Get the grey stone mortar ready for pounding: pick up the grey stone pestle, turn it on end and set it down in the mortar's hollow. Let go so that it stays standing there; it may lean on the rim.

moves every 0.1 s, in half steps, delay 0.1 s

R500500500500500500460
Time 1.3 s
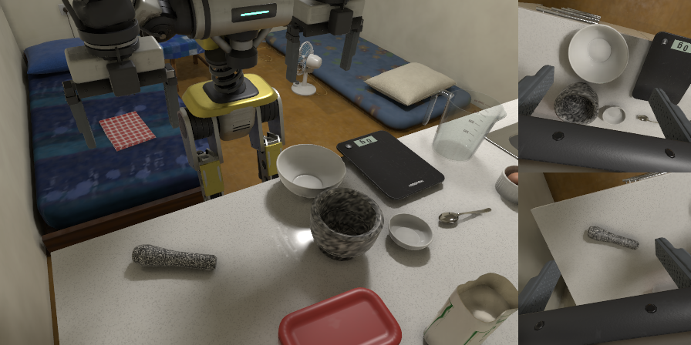C542 R456578358500600500589500545110e405528409 L530574404500600500589500545110e579535454

R494506502496504498460
R482516508492510494475
R466530514486520490500
R452544521478530484500
R450548523476532482500
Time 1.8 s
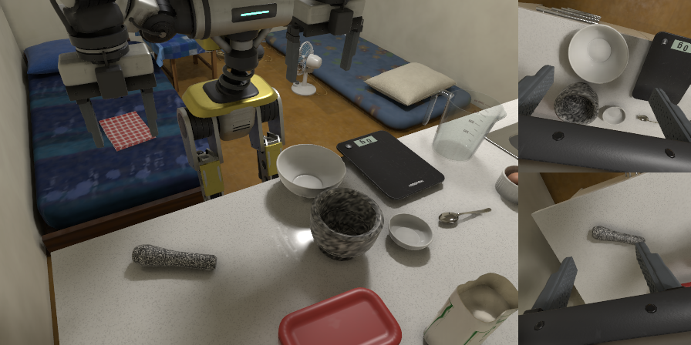C542 R451583360505600492593499535068e398532413 L530574404500600500589500545110e579535454

R456542521480528484500
R462538518484526486500
R466538516484526486500
R468542514484530484500e488692508
R466546514486536482500e514688516
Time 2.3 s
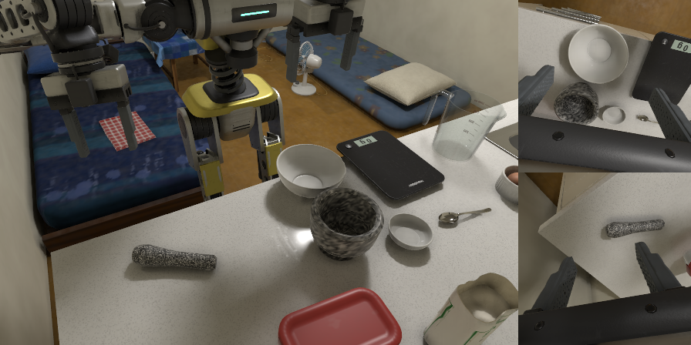C542 R440594366515594471599488512068e379565421 L530574404500600500589500545110e579535454

R466548512488542484500
R482548502494552486500
R500546492500560486500
R518538484504556490500
R530530480508550494500
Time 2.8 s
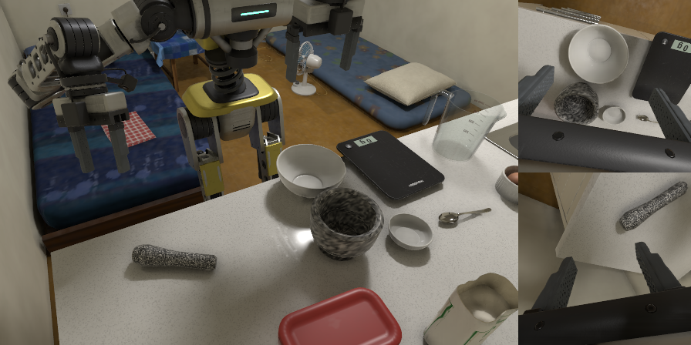C542 R437606366512590458591473469068e382597426 L530574404500600500589500545110e579534454

R532522478508544496500e496422460
R526516482508534498500e508442460
R520512486508526500500e522490462
R522508486506522500500
R524510486506522500500
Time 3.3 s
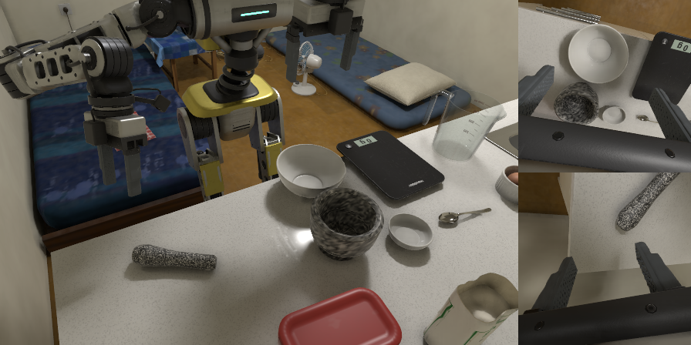C542 R443611361500593462575475439068e384585416 L530574404500600500589500545110e579535454

R524510486506522502500
R526510484506524502500
R538512478510532504500e567516447
R550514471512538506500e571482437
R558512467512542510500e569452435
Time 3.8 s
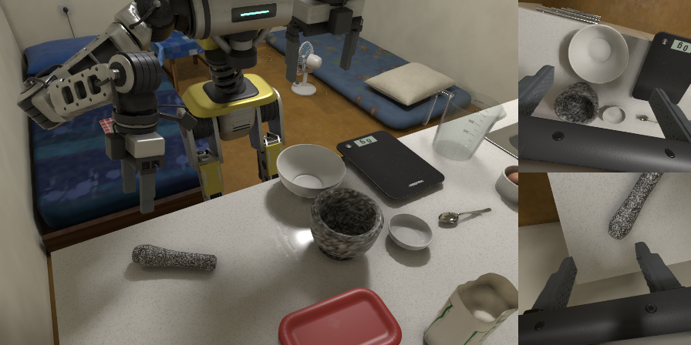C542 R452614356489595471558482421068e399594404 L530574404500600500589500545110e579534454

R560512465512546512500e575438437
R560514465512548514500e589438441
R560516463512550516500e601444449
R558518465510550518500e606450461
R546516473506546516500e594464475
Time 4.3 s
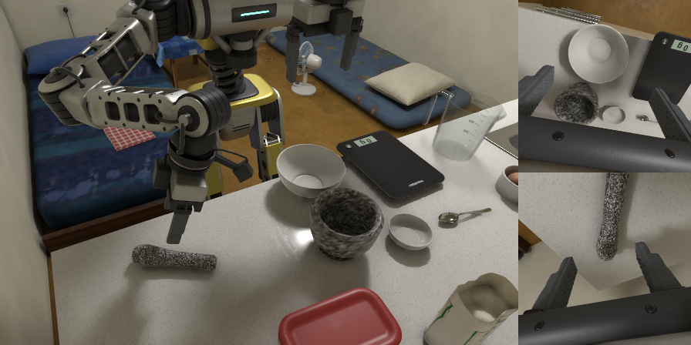C542 R467618347468594492520498402068e421580388 L530575404500600500589500545110e579534454

R530516482502538514500e574482487
R516516490500528510500e550490493
R508514494498516506500e526498498
R504506498498508500500e506500500
Re498496500
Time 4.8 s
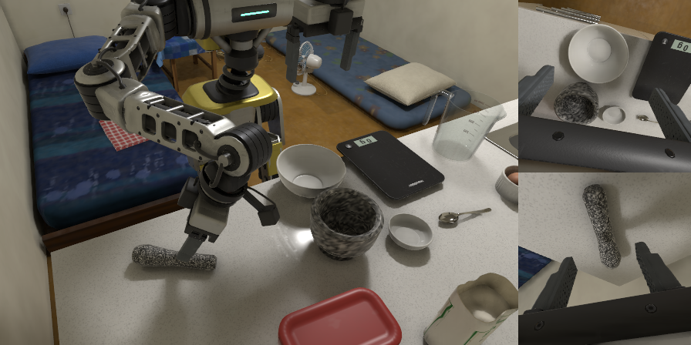C542 R473621343457590503493500400068e439575385 L530575404500600500589500545110e579534454

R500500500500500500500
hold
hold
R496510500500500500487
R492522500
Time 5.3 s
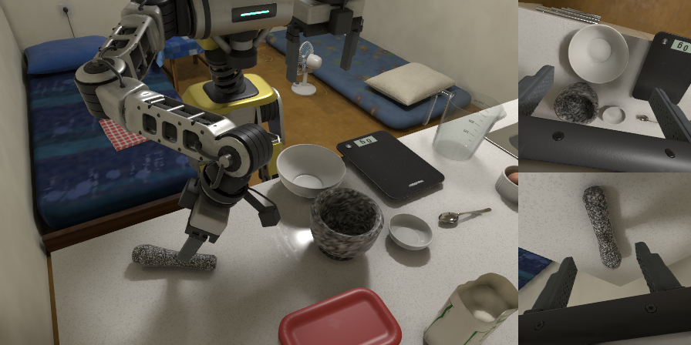C542 R474621343458591503492500400068e439574384 L530574404500600500589500545110e579534454

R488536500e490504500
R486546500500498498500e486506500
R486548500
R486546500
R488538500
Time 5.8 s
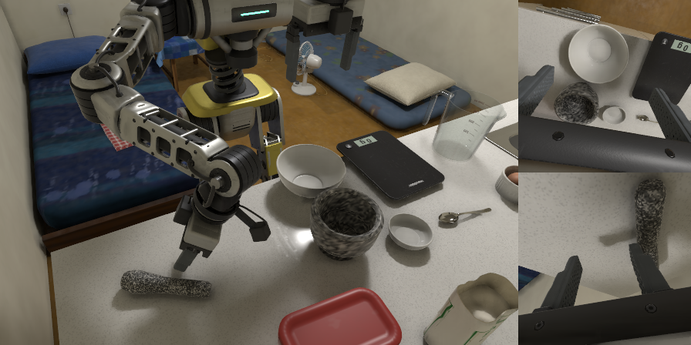C542 R470632343458591503493500400055e436577385 L530574404500600500589500545110e579534454

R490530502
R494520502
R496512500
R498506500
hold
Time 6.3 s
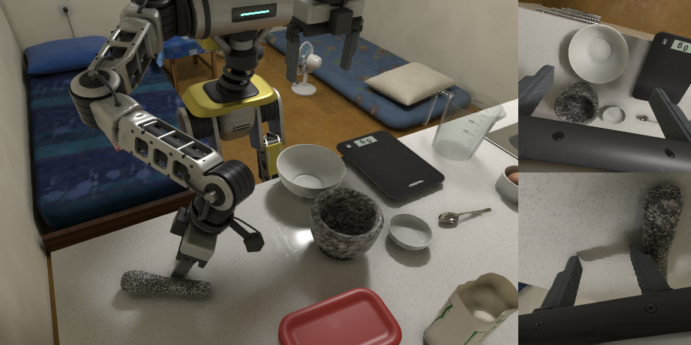C542 R468638343458591503493500400055e434580385 L530574404500600500589500545110e579534454

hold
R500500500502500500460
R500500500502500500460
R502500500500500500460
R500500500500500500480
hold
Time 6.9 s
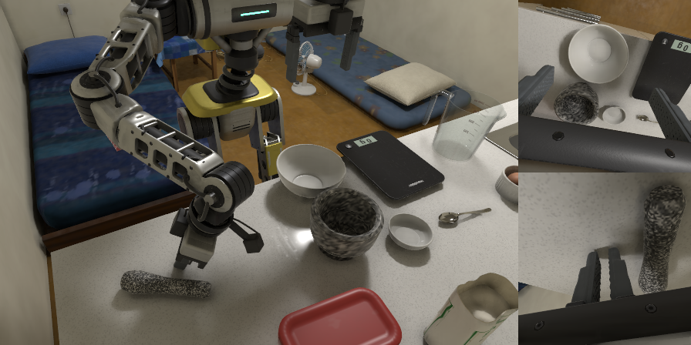C542 R468638343458591504493501400012e435580386 L530574404500600500589500545110e579534454

hold
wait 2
R504488500498500500533
R508476498498500500540
R512462494500500500540
R514452488500500502521
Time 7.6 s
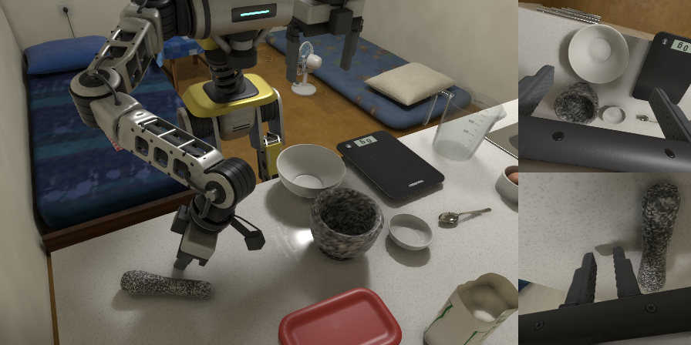C542 R469636343458591503493500400036e435579385 L530574404500600500589500545110e579534454

R514450472500502502500
R511460456
R501488448
R491518450498500500500
R486538466
